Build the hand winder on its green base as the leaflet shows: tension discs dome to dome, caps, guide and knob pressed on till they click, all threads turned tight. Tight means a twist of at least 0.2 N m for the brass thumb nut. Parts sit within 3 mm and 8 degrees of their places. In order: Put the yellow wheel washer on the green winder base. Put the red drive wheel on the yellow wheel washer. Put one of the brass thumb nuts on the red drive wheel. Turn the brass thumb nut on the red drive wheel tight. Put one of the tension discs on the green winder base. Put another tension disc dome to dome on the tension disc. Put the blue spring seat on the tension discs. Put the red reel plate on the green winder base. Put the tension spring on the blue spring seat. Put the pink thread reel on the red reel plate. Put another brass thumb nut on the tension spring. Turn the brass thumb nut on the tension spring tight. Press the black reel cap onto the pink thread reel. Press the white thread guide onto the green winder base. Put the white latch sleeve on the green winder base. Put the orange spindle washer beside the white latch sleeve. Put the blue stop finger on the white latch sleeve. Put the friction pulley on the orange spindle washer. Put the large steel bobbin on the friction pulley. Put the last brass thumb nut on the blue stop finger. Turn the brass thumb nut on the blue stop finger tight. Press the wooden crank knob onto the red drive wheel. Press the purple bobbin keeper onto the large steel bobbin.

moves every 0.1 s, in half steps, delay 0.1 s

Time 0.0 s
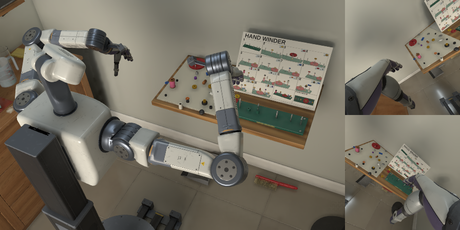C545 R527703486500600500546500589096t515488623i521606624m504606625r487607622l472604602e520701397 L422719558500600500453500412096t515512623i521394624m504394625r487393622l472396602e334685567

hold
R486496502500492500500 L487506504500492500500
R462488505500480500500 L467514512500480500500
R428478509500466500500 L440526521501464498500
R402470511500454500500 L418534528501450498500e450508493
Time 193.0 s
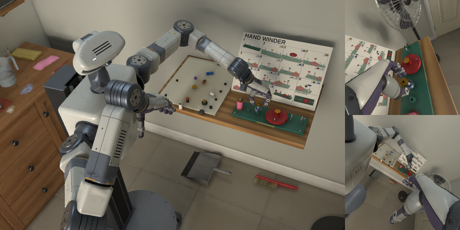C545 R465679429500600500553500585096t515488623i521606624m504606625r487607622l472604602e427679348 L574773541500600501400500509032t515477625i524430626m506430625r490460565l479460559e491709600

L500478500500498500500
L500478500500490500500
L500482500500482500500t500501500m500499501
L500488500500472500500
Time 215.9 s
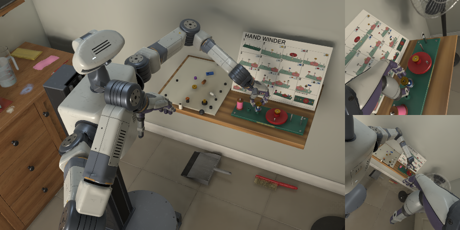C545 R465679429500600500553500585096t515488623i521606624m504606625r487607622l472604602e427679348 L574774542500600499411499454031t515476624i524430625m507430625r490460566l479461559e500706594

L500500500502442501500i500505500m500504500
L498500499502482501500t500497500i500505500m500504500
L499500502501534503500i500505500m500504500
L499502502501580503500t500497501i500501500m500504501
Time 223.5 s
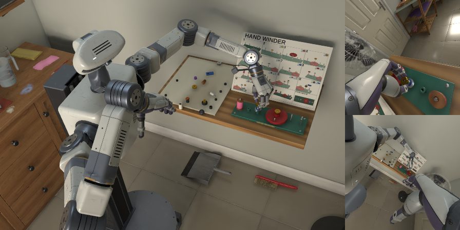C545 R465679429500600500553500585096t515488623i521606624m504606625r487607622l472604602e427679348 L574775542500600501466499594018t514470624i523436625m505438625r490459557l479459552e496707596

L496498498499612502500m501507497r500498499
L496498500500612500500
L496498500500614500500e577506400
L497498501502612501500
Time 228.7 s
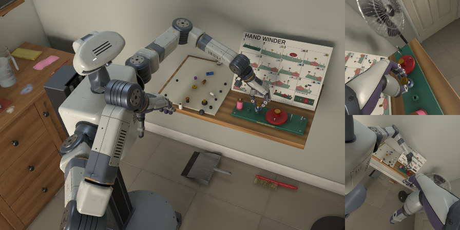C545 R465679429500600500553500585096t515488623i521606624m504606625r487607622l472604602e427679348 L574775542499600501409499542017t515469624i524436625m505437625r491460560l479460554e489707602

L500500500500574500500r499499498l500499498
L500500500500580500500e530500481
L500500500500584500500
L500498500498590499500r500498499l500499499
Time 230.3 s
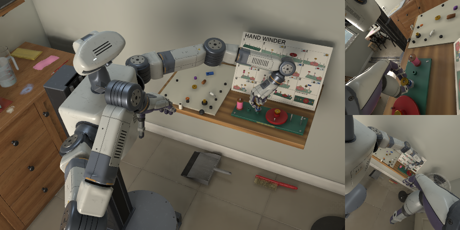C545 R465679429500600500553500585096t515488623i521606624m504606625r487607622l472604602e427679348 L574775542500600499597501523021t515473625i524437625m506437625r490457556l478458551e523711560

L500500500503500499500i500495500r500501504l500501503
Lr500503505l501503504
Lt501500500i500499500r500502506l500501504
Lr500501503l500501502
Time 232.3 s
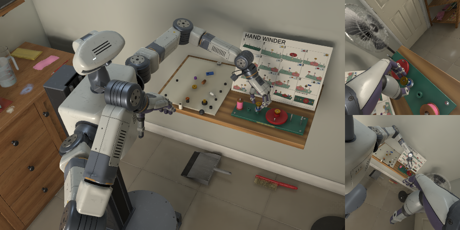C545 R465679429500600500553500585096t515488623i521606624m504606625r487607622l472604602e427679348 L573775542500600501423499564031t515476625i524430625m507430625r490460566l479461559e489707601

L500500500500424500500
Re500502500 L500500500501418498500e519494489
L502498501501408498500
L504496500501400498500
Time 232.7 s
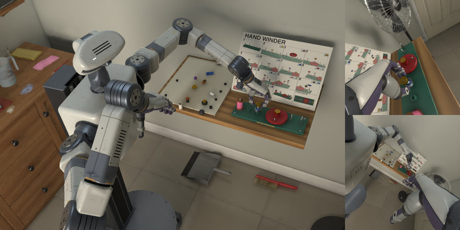C545 R465679429500600500553500585096t515488623i521606624m504606625r487607622l472604602e427679348 L573775542499600500402499517031t515476625i524430625m507430625r490460566l479461559e490707601

L503500499500392500500
L501502498502384501500
L500502500502380501500e582504423
L500502500502384501500t500494500i500505500m500505500
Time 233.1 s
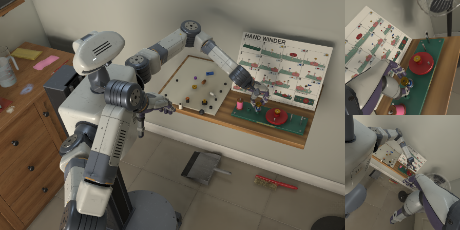C545 R465679429500600500553500585096t515488623i521606624m504606625r487607622l472604602e427679348 L574775542500600499420500440031t515476625i524430625m507430625r490460566l479461559e504707589

L500500500502400501500
L498500499501424503500t500494500i500505500m500505500
L498500499501458503500t500500499i500505500m500505500
L500500500501484503500i500505500m500505500
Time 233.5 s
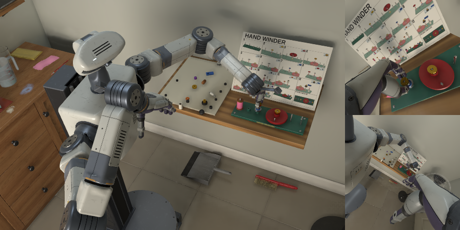C545 R465679429500600500553500585096t515488623i521606624m504606625r487607622l472604602e427679348 L574775542501600500465500406022t515472625i524435625m506435625r490460566l479461559e512708580

Lt500496499i500501499m500501499
Lt502479494i498507497m499506496r500500498l500500499
Lt504465487i497514495m499513494r500500497l500500497
Lt505460481i497519493m499517492l501500497
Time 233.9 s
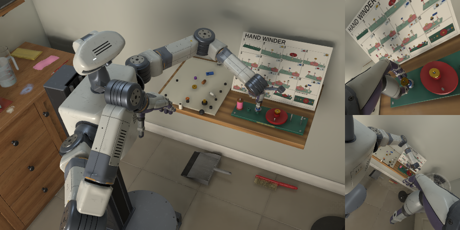C545 R465679429500600500553500585096t515488623i521606624m504606625r487607622l472604602e427679348 L574775542500600500472500404019t515471624i524437625m506437625r490460566l479461559e513709578

L499500502t505462482r500500497
L499500502500508500500i497520492m499518492r500500497l501499498
L501500503500520500500l500500498
L501500503500552500500m500517492r500500497l500500498
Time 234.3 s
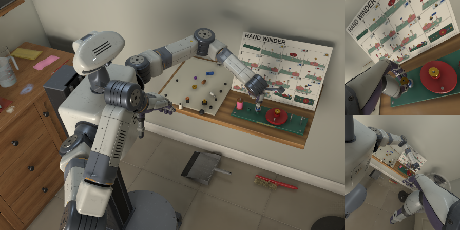C545 R465679429500600500553500585096t515488623i521606624m504606625r487607622l472604602e427679348 L574775541500600500470500405016t515469624i525437625m506438624r490460562l479460556e513709578

L500502504500586500500i496520492l500500498e451488561
L499502502500608500500r500499497l500499498
L499502502498616499500
L500502500497618501500
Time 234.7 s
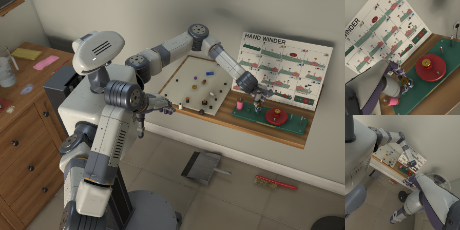C545 R465679429500600500553500585096t515488623i521606624m504606625r487607622l472604602e427679348 L574775542500600501429500430016t516469624i524438625m507439625r490460559l479460553e506707588

L500500500499620502500t504462481r499499498l500499499
L500500500500606500500
L500500500499590497500
L498502499498576499500r500498499l500499499
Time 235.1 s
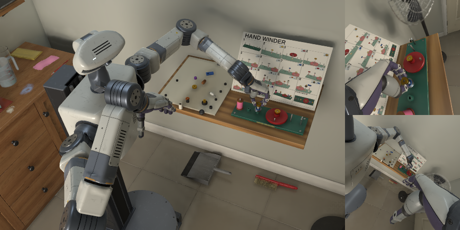C545 R465679429500600500553500585096t515488623i521606624m504606625r487607622l472604602e427679348 L574775542499600501400499500016t516469624i524437625m507438625r490459557l478459552e492707599

L498502499497574501500
L498502499497572501500
L498500499498572499500
L498500499500572500500
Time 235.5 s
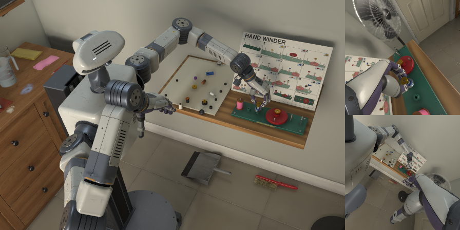C545 R465679429500600500553500585096t515488623i521606624m504606625r487607622l472604602e427679348 L574775542499600501412499548016t515469624i524437625m507438625r490457556l478458551e489707602

L498500499500572500500e522500487
L498500499499572502500
L498500499497574501500
L498500499500574500500
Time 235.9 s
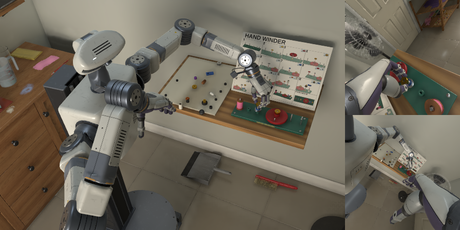C545 R465679429500600500553500585096t515488623i521606624m504606625r487607622l472604602e427679348 L574775542500600501445499583016t515469624i524437625m507438625r490457556l478458551e492707599

L498500499500574500500e545502464
L498500499500572500500
L498500499500572500500
L498500499500572500500
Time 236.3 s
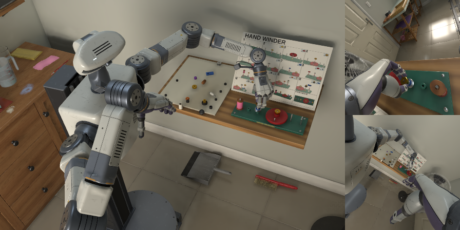C545 R465679429500600500553500585096t515488623i521606624m504606625r487607622l472604602e427679348 L574775542500600500497500600016t515469624i524437625m507438625r490457556l478458551e503709590

L496500498502572501500
L496500498502558501500
L496500498502542501500
L498498499500492500500
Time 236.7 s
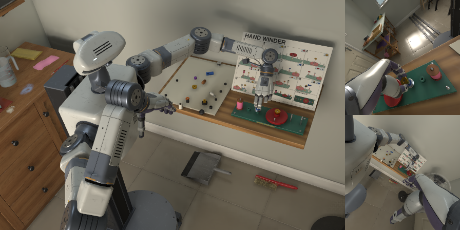C545 R465679429500600500553500585096t515488623i521606624m504606625r487607622l472604602e427679348 L574775542500600500536500593016t516469624i524437625m507438625r490457556l478458551e510710583

L497498501
Lt501462482
hold
hold
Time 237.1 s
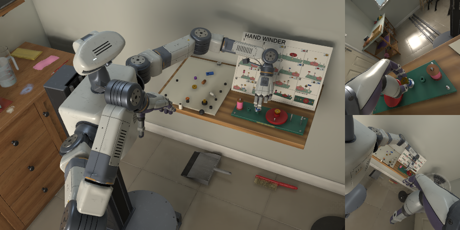C545 R465679429500600500553500585096t515488623i521606624m504606625r487607622l472604602e427679348 L574775542500600499533501594016t516469624i524437625m507438625r490457556l478458551e509711583

L498500499501532498500
L498500499501560498500
L498498499502552501500
L498498499502524501500
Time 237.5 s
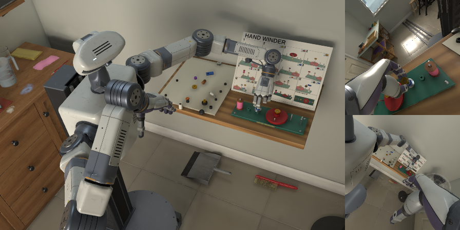C545 R465679429500600500553500585096t515488623i521606624m504606625r487607622l472604602e427679348 L574775542501600499554501584016t517469624i524437625m507439625r490457556l478458551e514712577

hold
hold
hold
L497500501502512501500t499462482
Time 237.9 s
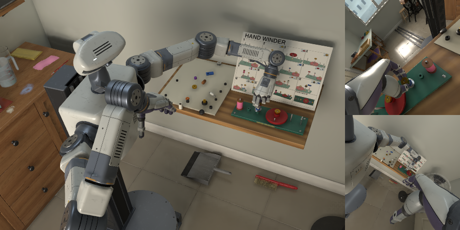C545 R465679429500600500553500585096t515488623i521606624m504606625r487607622l472604602e427679348 L574775542501600499558501581016t518470624i524437625m507439624r490457556l478458551e515712576

L497498501502520501500e509494482
L497498501502518501500
hold
hold
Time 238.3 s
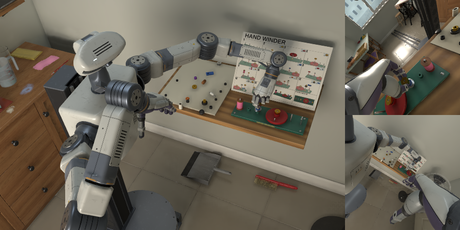C545 R465679429500600500553500585096t515488623i521606624m504606625r487607622l472604602e427679348 L574775541500600499565501576016t518470624i524437625m507439624r490457556l478458551e516711573

hold
L496500503501510498500t498462482m499515493
L496500503501518498500
hold
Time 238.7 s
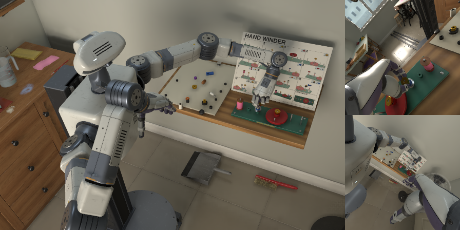C545 R465679429500600500553500585096t515488623i521606624m504606625r487607622l472604602e427679348 L574775542500600499567501574016t518470624i524437625m506439624r490457556l478458551e517711573

hold
L497498501502502501500
Lt497462482
hold
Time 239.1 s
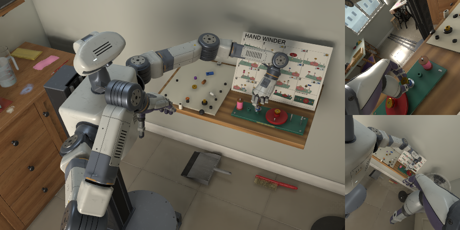C545 R465679429500600500553500585096t515488623i521606624m504606625r487607622l472604602e427679348 L574775542500600499572501570016t517470624i523437625m506439625r490457556l478458551e518711571

L497500501503504499500
L497498501503512499500
L497498501503514499500
hold
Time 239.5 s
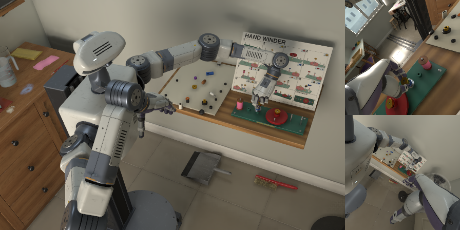C545 R465679429500600500553500585096t515488623i521606624m504606625r487607622l472604602e427679348 L574775542500600499574500568016t517470624i523437625m506439625r490457556l478458551e518711571

L499498502500504500500
Lt496462482
hold
Lt499471488i498515495m499511495
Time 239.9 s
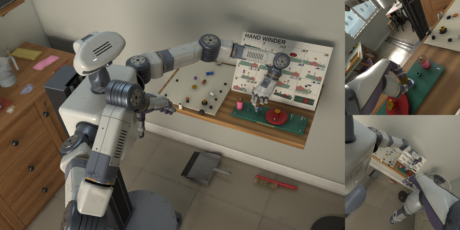C545 R465679429500600500553500585096t515488623i521606624m504606625r487607622l472604602e427679348 L574775541500600499576501565016t514470624i523437625m506439625r490457556l478458551e519712569

L497498505t510495500i499505499m500502499
Lt510523509i500495501m500494502
Lt509524508i500493501m500493501
Lt508525507i500491501m500492501
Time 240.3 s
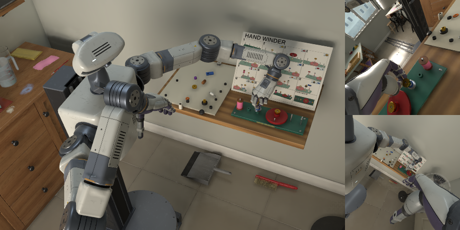C545 R465679428500600500553500585096t515488623i521606624m504606625r487607622l472604602e427679348 L574774540500600498577501564000t506450617i523440625m506441624r490457556l478458551e519712569

Lt510529506i500493500m500492500r500502504l501502503
Lt510527505l501503504
Lt512522503r500502507l500502504
Lt504504501r500500504
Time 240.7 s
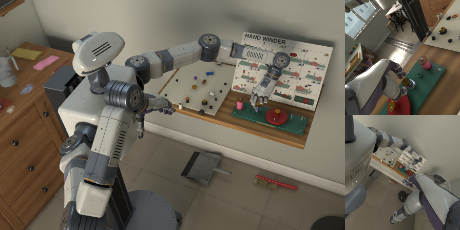C545 R465679429500600500553500585096t515488623i521606624m504606625r487607622l472604602e427679348 L574774541500600499577501564032t514479624i523431625m506431625r490459559l479460553e518711570

Lt499494500r500500502l500500502
Lt496491499r500500502
Lt497493499l500500502
Lm500499501r500500502
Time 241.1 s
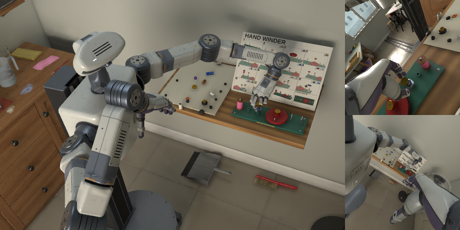C545 R465679429500600500553500585096t515488623i521606624m504606625r487607622l472604602e427679348 L574774542500600499577500564035t516480625i523430625m506431625r490459563l478460556e518712570

Lr500500502l500500502
hold
hold
Ll501500501
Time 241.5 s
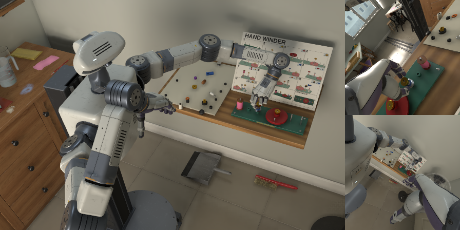C545 R465679429500600500553500585096t515488623i521606624m504606625r487607622l472604602e427679348 L574775542500600499576500564032t515477624i523430625m506429626r490459565l478460558e518711570

L500498500
L500486500
L497474501502502501500
L485464508504510502500l500501501
L470464514507518504500
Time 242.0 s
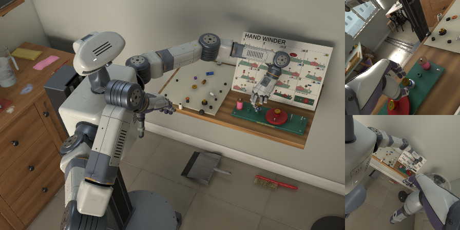C545 R465679429500600500553500585096t515488623i521606624m504606625r487607622l472604602e427679348 L574772542500600500577500564032t515477624i523430625m506429626r490459566l479460559e518710570

L451468518512528504500e480474535
L432478515513536505500t500501500i501499500m500499499e474478543
L415490513515538505500e468482551
L403498509515538505500i500499500m500499500e462490553
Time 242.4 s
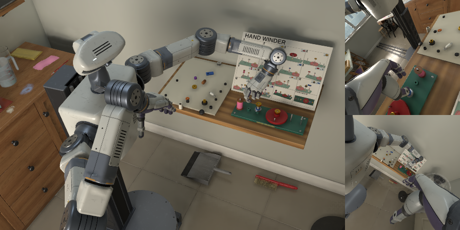C545 R465679429500600500553500585096t515488623i521606624m504606625r487607622l472604602e427679348 L565766545499600507587498550032t515477624i523430625m506429625r490459566l479461560e515706576

L393506508515538505500e460494553
L386512508514538503500e455500553
L385520507514538503500e459504546
L385524505515538501500e462504539
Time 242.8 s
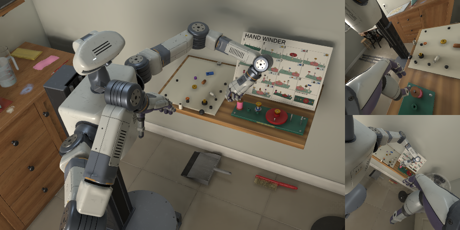C545 R465679429500600500553500585096t515488623i521606624m504606625r487607622l472604602e427679348 L542767547501598519597495522034t515478624i523429625m506428625r490459566l479461560e504705590

L388530504515538501500e469504531
L391534503516538499500
L400538503516536499500
L411540502514536498500
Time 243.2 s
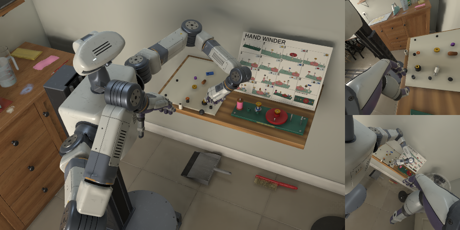C545 R465679429500600500553500585096t515488623i521606624m504606625r487607622l472604602e427679348 L523772549507596527600494498034t515478624i523429625m506428625r490459566l479461560e499706594

L429542502513534497500
L445540502511530496500
L466534501508522497500
L482526500505514498500
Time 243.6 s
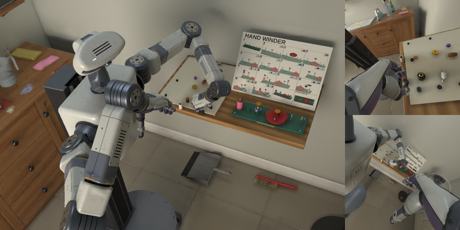C545 R465679429500600500553500585096t515488623i521606624m504606625r487607622l472604602e427679348 L508780550516593533596492474034t515478624i523429625m506428625r490459566l479461560e499708594

L494516499
hold
L502502501500500500500
hold
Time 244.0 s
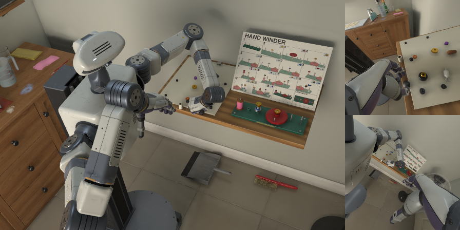C545 R465679429500600500553500585096t515488623i521606624m504606625r487607622l472604602e427679348 L506784550519592535594492468034t515478624i523429625m506428625r490459566l479461560e500710593

L500500500
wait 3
L503508499502500501500
L504516497504500500500
L504522497
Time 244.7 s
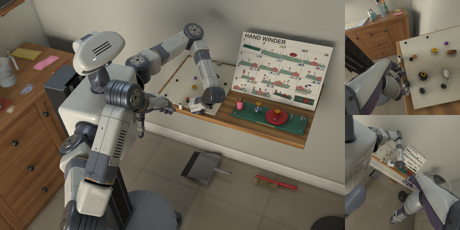C545 R465679429500600500553500585096t515488623i521606624m504606625r487607622l472604602e427679348 L506785550519592535594493468034t515478624i523429625m506428625r490459566l479461560e500710593

L501522498502500501500
L500516500
L500510500
hold
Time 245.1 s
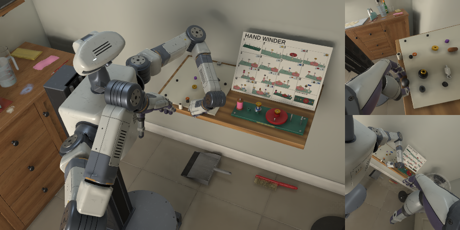C545 R465679429500600500553500585096t515488623i521606624m504606625r487607622l472604602e427679348 L507788549519591537595494468034t515478624i523429625m506428625r490459566l479461560e502711591

hold
Lt500496500i500505500m500505500
hold
Lt500496500i500505500m500505500
Lt500496500i500505500m500505500
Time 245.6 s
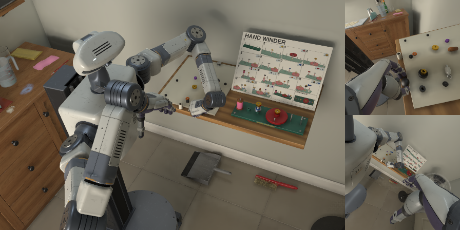C545 R465679429500600500553500585096t515488623i521606624m504606625r487607622l472604602e427679348 L507788549519591537595494468028t515475624i523432625m506432625r490459566l479461560e503712591

Li500505500m500505500
Lt500497500i500505500m500505500
Li500501499m500501499
Lt501489497i499504498m500504498r500500498l500499498
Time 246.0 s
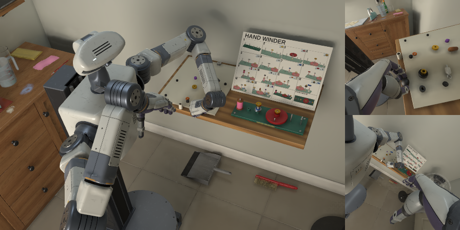C545 R465679429500600500553500585096t515488623i521606624m504606625r487607622l472604602e427679348 L507788549519591537595493468021t515473624i524437626m506437626r490459566l479461560e502712591

Lt502482495i499507498m499507497r500500497l501500497
Lt502480494i499509498m499508497l501499497
Li499510497m499509496r500500497l501499497
Lt501481494i498511496m500510496r500500497
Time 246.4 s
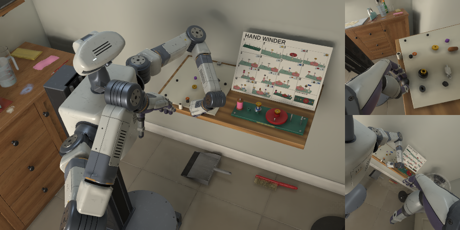C545 R465679429500600500553500585096t515488623i521606624m504606625r487607622l472604602e427679348 L507789549519591537595493468018t516470624i524437626m506437625r490459563l479461557e502712591

Ll500500498
Li498510497r500500497l500500498
hold
Lm500509497r500499497l500499498
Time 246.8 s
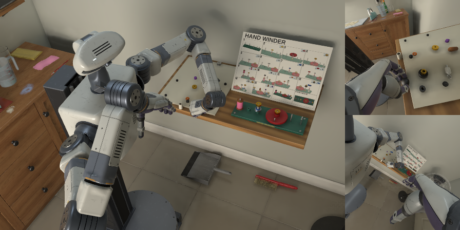C545 R465679429500600500553500585096t515488623i521606624m504606625r487607622l472604602e427679348 L507788549519591537594493468018t515471624i524438625m506438625r490459560l479460555e502712591

L501496503
L499486502
L508476502497494501500r499499498l500499498
L520472505496488503500
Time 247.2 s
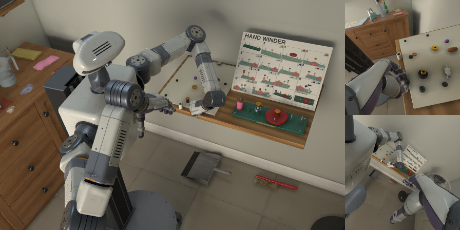C545 R465679429500600500553500585096t515488623i521606624m504606625r487607622l472604602e427679348 L507787549519591537594493468014t514468623i523439625m506439625r490458557l479459553e502711591

L538470510493478505500t502494498i500503499m500505498
L549468514488472505500t500504502i501499501m500501500r500500501l500500501
L560464515486466506500t500503502i500501501r500500502l501501502
L563464516486464506500t500500501i500502500m500501500
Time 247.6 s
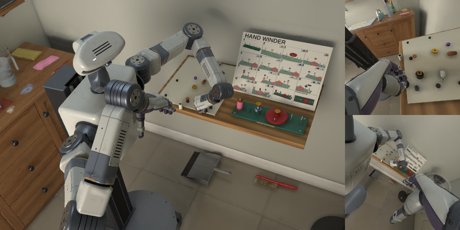C545 R465679429500600500553500585096t515488623i521606624m504606625r487607622l472604602e427679348 L514780551510594533599495484000t516458621i523445624m506445623r490458557l478458552e498708595

L568466516487464504500t499504503i501500501m500501502r500502509l501502508e498484504
L548478511490476502500t499503503i501501502
L522490505t499502502m500501502
Lt500497501i500504501m500504501
